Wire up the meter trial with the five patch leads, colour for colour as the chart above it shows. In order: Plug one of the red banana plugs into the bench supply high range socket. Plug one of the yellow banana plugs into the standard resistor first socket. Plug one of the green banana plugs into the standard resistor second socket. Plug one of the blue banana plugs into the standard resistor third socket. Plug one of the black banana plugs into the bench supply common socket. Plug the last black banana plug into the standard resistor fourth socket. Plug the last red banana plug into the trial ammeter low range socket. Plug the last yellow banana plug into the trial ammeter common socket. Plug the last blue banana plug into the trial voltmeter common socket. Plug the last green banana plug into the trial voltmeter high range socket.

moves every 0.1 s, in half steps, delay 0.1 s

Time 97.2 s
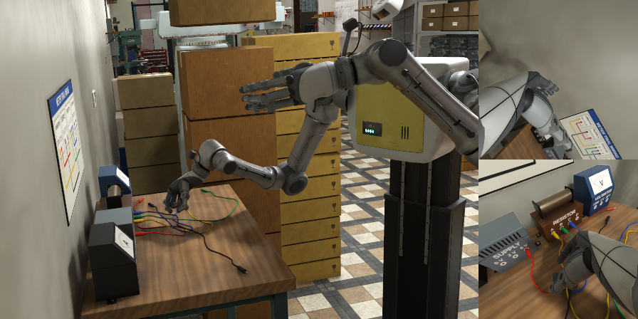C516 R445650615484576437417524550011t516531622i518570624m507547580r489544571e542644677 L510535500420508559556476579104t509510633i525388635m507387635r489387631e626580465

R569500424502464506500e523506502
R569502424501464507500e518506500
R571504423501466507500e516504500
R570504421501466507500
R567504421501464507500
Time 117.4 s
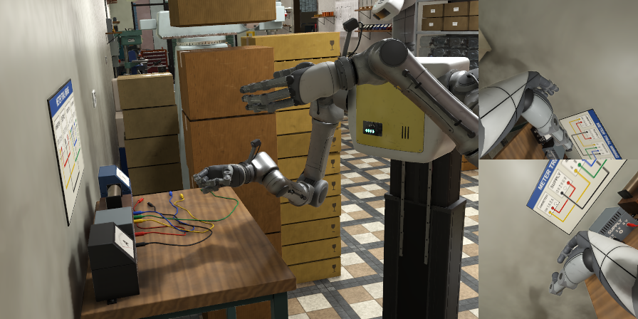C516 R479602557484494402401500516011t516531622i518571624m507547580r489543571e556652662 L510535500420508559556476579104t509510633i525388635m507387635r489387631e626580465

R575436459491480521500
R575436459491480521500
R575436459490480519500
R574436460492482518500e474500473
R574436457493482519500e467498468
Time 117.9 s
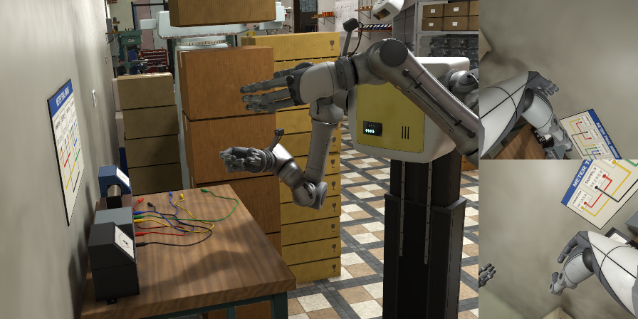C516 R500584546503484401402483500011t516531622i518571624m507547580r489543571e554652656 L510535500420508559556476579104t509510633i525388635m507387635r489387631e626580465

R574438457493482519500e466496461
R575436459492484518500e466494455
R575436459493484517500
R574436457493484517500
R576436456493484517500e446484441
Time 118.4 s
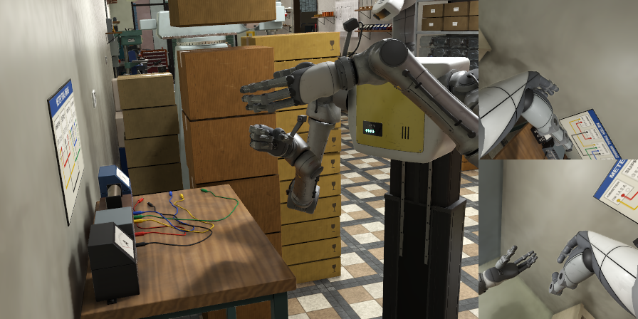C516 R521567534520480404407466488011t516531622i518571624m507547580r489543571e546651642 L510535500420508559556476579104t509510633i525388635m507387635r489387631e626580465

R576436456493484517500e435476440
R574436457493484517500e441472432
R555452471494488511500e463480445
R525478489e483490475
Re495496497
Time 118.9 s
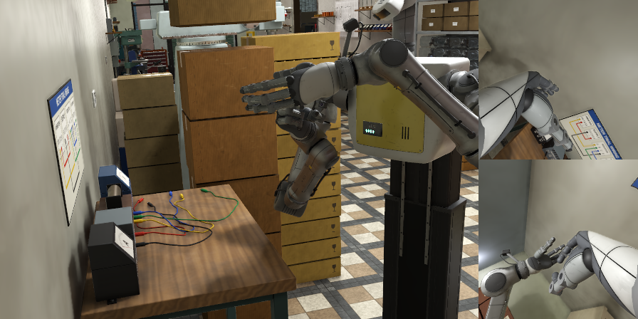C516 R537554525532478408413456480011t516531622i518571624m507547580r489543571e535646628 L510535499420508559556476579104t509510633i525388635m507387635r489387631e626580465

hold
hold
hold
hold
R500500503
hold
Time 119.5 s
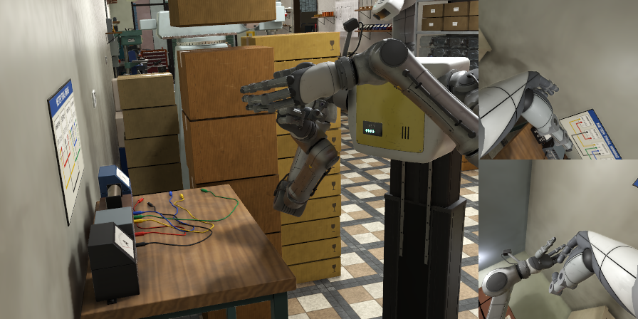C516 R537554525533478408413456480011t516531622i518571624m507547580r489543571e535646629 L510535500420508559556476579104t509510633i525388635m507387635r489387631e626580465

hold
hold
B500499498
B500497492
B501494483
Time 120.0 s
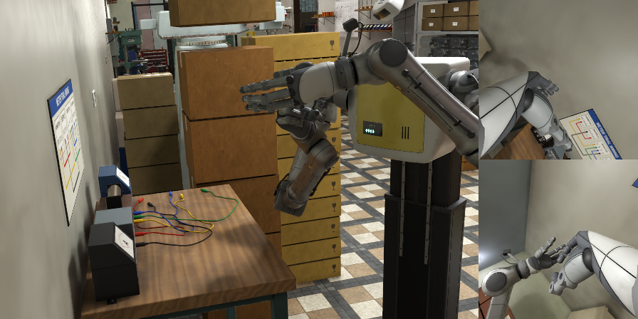C516 R536554526532478408413455481011t516531622i518571624m507547580r489543571e535646630 L509535501420507560557476578104t509510633i525388635m507387635r489387631e624580465

B502491475
R495498507500500500500 B502488467
B502484459
B502482452
B503480446
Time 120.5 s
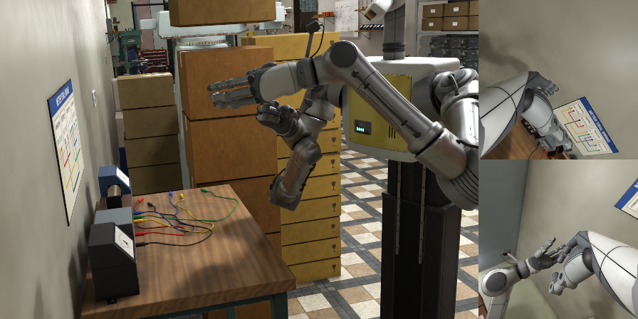C516 R517554546517478404411456494011t516531622i518571624m507547580r489543571e532646647 L486535526431508572569476569104t509510633i525388635m507387635r489387631e598580471

B503477439
B503475433
B503474429
B503472425
B503470422
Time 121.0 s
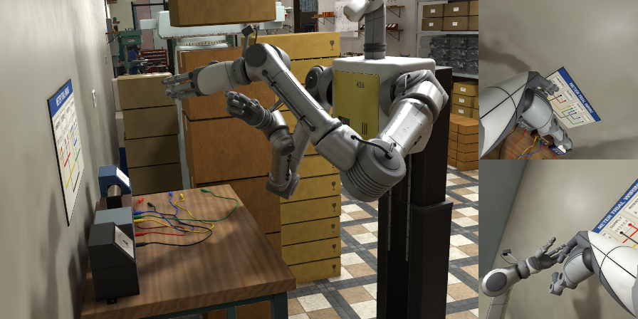C516 R493554587491478403412455518011t516531622i518571624m507547580r489543571e534646679 L458535576452507588584476548104t509510633i525388635m507387635r489387631e553580492

B503470419
B503470418
B503469418
B503469418
B503470419
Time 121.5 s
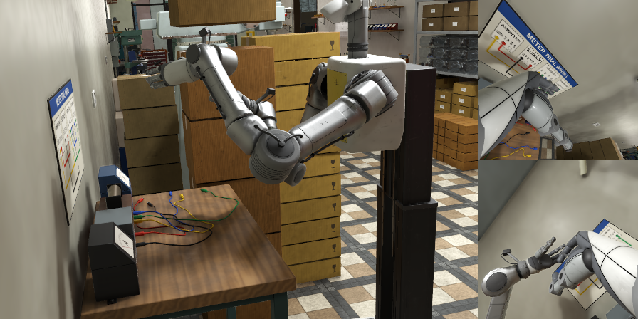C516 R480554641462478410422456544011t516531622i518571624m507547580r489543571e547646716 L443535641481508598595476520104t509510633i525388635m507387635r489387631e508580532

B503471422
B503472425
B503473428
B503475432
B503477438
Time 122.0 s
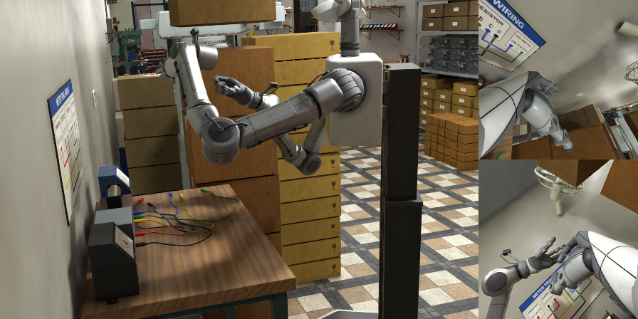C516 R482554686441478423436456562011t516531622i518571624m507547580r489543571e568646745 L446535695506508600597476496104t509510633i525388635m507387635r489387631e480580579

B503479444
B503482451
B502484457
B502487465
B501490473
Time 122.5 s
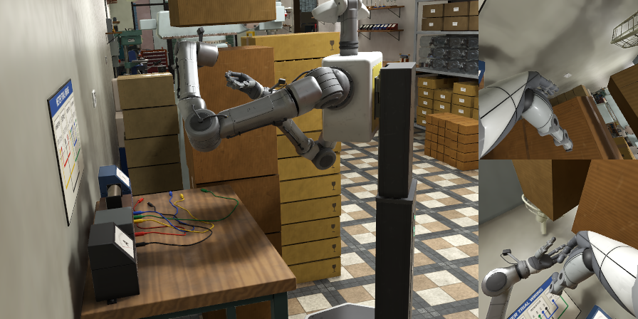C516 R490554717428478435448456573011t516531622i518571624m507547580r489543571e585646759 L456535733524508597595476479104t509510633i525388635m507387635r489387631e469580612

B501493481
B501496490
hold
hold
hold
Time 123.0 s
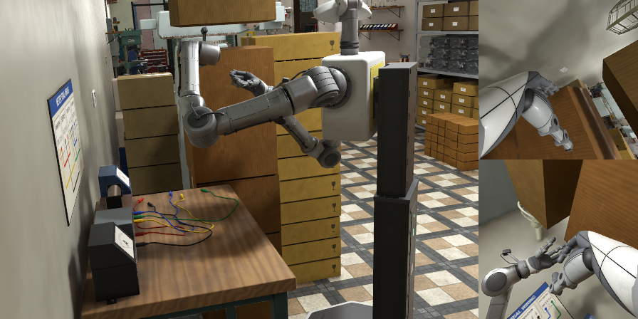C516 R492554723425478437450456575011t516531622i518571624m507547580r489543571e588646762 L459535740527508596594476475104t509510633i525388635m507387635r489387631e467580619

hold
hold
hold
Li499500500m500505500r500501500
Li496500500m499530495r499519501
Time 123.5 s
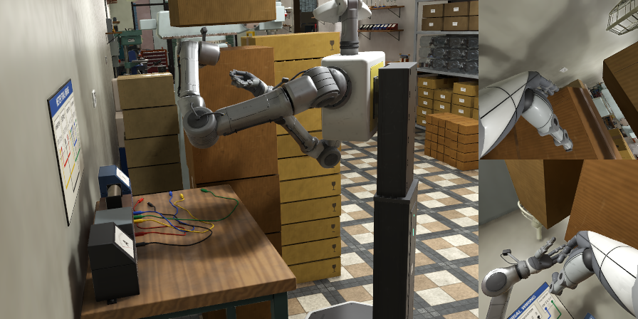C516 R492554723425478437450456575011t516531622i518571624m507547580r489543571e588646762 L459535740527508596594476475104t509510633i525387635m506388635r489387631e467580619

Li494500500m499557473r499551488
Li493500500m500555455r500566456
Lm501531453r501545445
Lm500510473r502517459
Lm501501490r501501481
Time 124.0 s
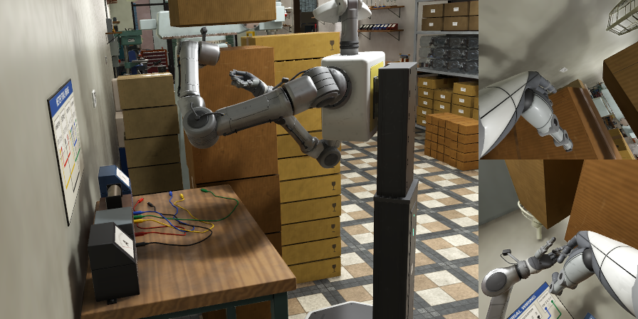C516 R492554723425478437450455575011t516531622i518571624m507547580r489543571e588646762 L459535739527508596594476475074t509510633i517388634m506453584r489457579e467580619

Lm500500497r500500492
hold
L506498500502500499500t501497501i500506502r500500499
L515492503508504491500t501493501i500510502
L527484503516510481500t502490501i500512501
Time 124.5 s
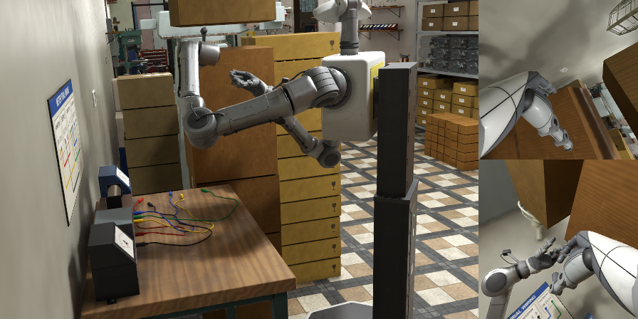C516 R492554723425478437450455575011t516531622i518571624m507547580r489543571e588646762 L460534740529504596593474473068t509507634i517393636m506452581r489457571e467581619

L522488504514508485500t502490500i500511500
Lt502491500i500509498
Lt502491497i500509494
L504496499t502490494i499509491
Lt503490491i500509490
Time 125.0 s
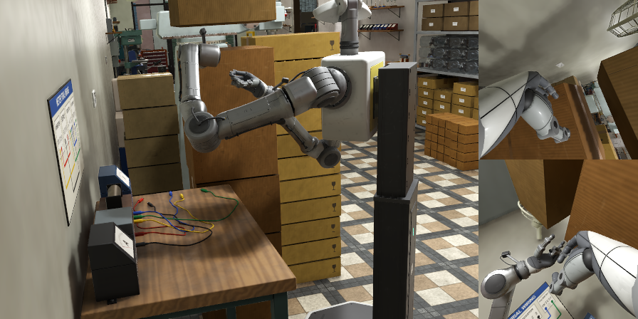C516 R492554723425478437450455575011t516531622i518571624m507547580r489543571e588646762 L463532740532497595590470469042t512490632i517412630m506452581r489457572e468584620

Lt502490491i500509494
L504498502t502491494i501510497
L507498502t502491497i501510499
Lt501493499i501506500
L506496500i501505500
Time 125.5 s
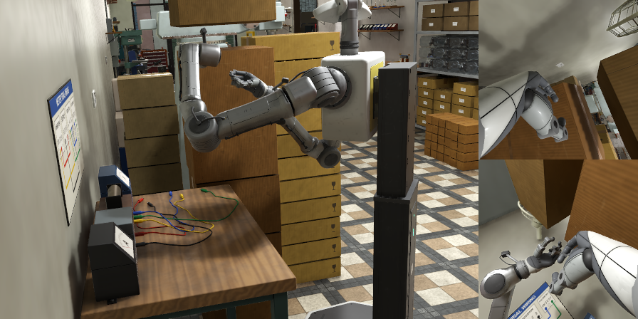C516 R492554723425478437450456575011t516531622i518571624m507547580r489543571e588646762 L463532740532497595590470469020t515476622i517426624m506453580r489457572e468584621

Lt500496500i500504500
Lt501496500
Lt501496500
Lt500498499i500503499r500500499
L508498501502502496500t500499500i500501500r500500499
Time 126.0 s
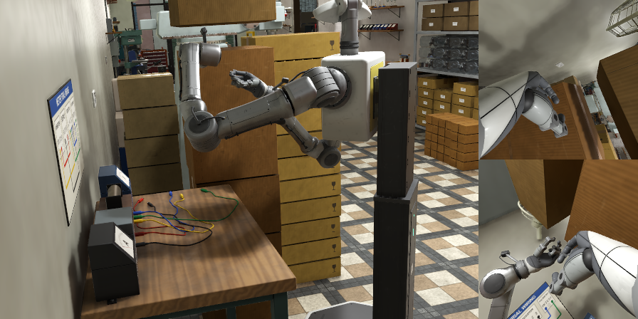C516 R492554723425478437450456575011t516531622i518571624m507547580r489543571e588646762 L463532740532497595590470469013t516470622i518429624m506453580r489457571e468584621

L514494501506504489500t500499500i500502500e502506499
L524488500513508481500t500495499i501505498m500500498r500500499e502506496
L533482498519512470500t500499500i500500499m501500500r500500501e503508495
L539476496524516461500i500499500m500500501r500500501e505512493
L543472492528520450500m500500501e505512488
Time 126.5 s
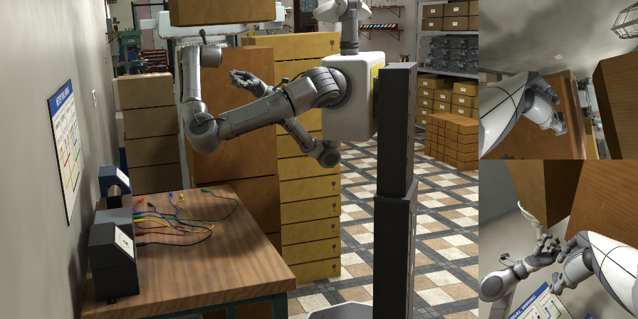C516 R492554723425478437450455575011t516531622i518571624m507547580r489543571e588646762 L470527740537476590578456456010t517468622i518431623m507453580r489457571e469585619

L546466486533524437500e507516486
L544462478535530425500e508518485
L536460471536534413500e510520484
L525458465537536402500e511522482
L510460460536540392500e511524482
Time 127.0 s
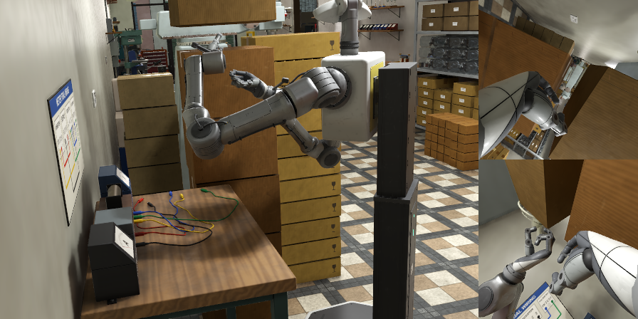C516 R492554723425478437450455575011t516531622i518571624m507547580r489543571e588646762 L479515732519426564518438423011t516469622i518430623m507453580r489457571e471589614

L492466454537544384500e513526481
L474478454537546375500e516530481
L454492456539548368500e518534484
L439508457541550364500e519538489
L426530463543548360500e519540489
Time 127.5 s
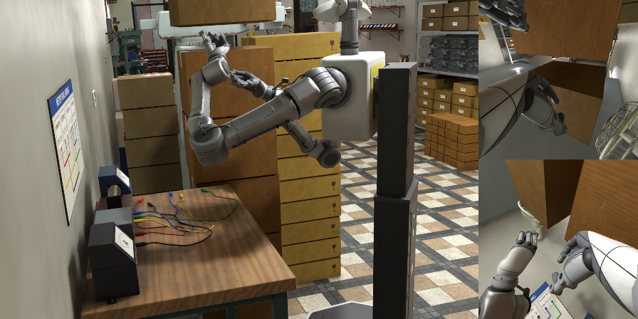C516 R492554723425478437450455575011t516531622i518571624m507547580r489543571e588646762 L465512719444429543437503422011t516469622i518430623m507453580r489457571e474593606

L419554467546544357500e521538487
L413578470549536357500e521534482
L414600471551528361500e520528480
L423618472553518362500e519524479
L433634471552506368500e517520480
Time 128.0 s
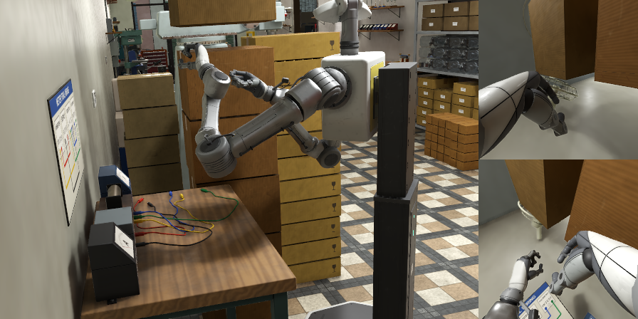C516 R492554723425478437450455575011t516531622i518571624m507547580r489543571e588646762 L439542710419519555502596471011t516469622i518430623m507453580r489457571e479600600

L446646468552496376500e518518481
L459652464547484386500e517516480
L473650460542474395500e513510484
L488646455534468405500e511508482
L501638452526464417500e511508485
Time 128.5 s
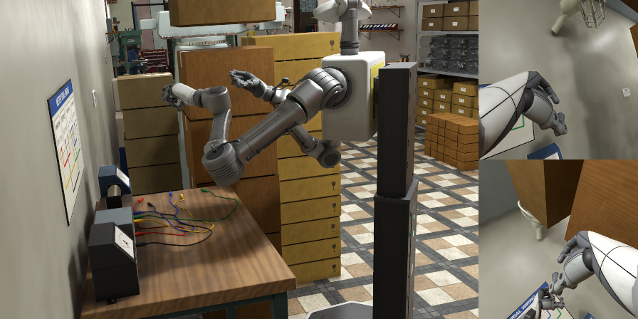C516 R492554723425478437450456575011t516531622i518571624m507547580r489543571e588646762 L431580701447559562580559512011t516469622i518430623m507453580r489457571e484604593

L511624451521462429500e509506489
L518610453514460440500e506506489
L522592455508464451500e505502493
L523576459504468462500e505502496
L521558466501474470500e503502497
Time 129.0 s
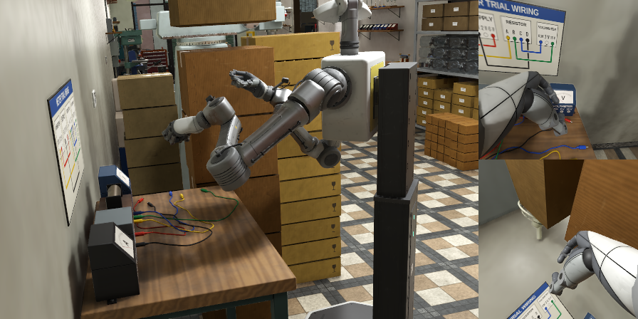C516 R492554723425478437450455575011t516531622i518571624m507547580r489543571e588646762 L437611687463574556587507549011t516469622i518430623m507453580r489457571e487606589

L516540476500482479500e500500500
L511522485500488487500e498498501
L506508495
L503500500
L503498500
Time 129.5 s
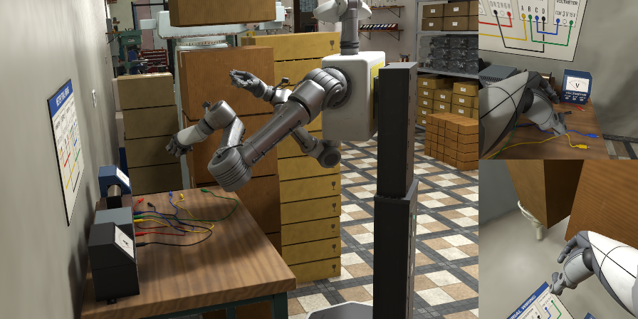C516 R492554723425478437450456575011t516531622i518571624m507547580r489543571e589646762 L438616684465577554583500555011t516469622i518430623m507453580r489457571e488606589

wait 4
L501498502
hold
hold
L480530504
L456562507
L446578507e510518505
L447578509e507516508
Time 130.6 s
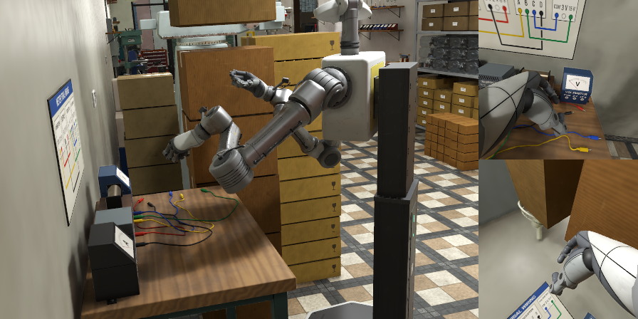C516 R492554723425478437450455575011t516531622i518571624m507547580r489543571e588646762 L431625685465577553583500555011t516469622i518430623m507453580r489457571e489609589

L448578508e507520515
L453580506e510524518
L454580505e508524522
L458582507e507524526
L464586504e509528526
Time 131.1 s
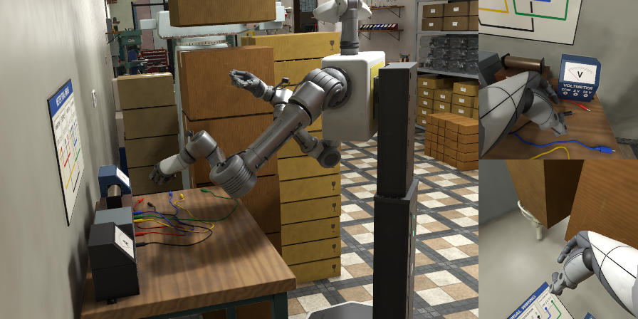C516 R492554723425478437450455575011t516531622i518571624m507547580r489543571e588646762 L417647687465577553584500555011t516469622i518430623m507453580r489457571e491615594

L473582505e512528526
L487552500e509518519
L499518498e502508509
L503500500e500502506
Le500502506
